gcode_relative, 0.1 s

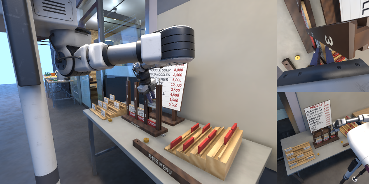R 660 28 196, 42 0 -91, 91 1 42, 17. Base. Camera 131 -537 391, 59 79 -18, 80 -60 -1

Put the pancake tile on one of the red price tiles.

G91 G1 X-0.3 Y-0.2 Z-18.8 A0.0 B0.0 C0.0 S15.9
